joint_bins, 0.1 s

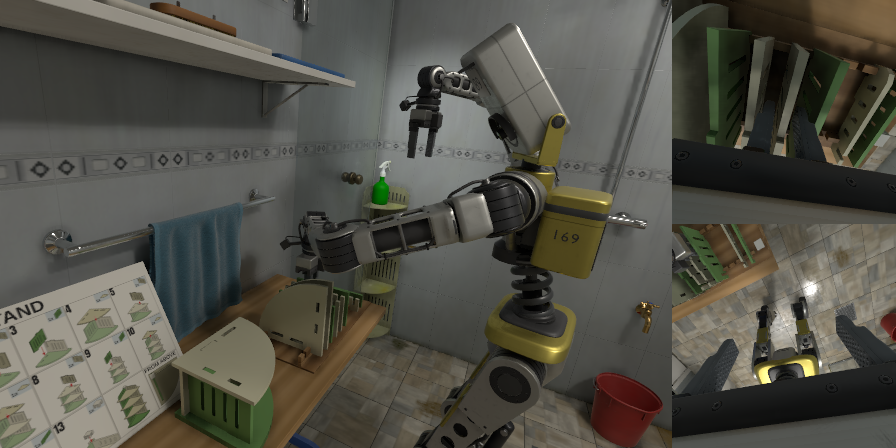R joints 147 24 -109 95 -39 95 -117, 348 -77 520, 0 0 -100, 0 -100 0, 110. L joints 64 37 -77 81 70 -85 56, 498 202 113, 0 0 -100, 22 -98 0, 21. Torso joints 447. Base. Camera -108 928 602, 57 -77 -28, -79 -61 8

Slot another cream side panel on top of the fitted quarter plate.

128 128 128 128 128 128 128 255 128 128 128 128 128 128 128 7 128 128 128 128
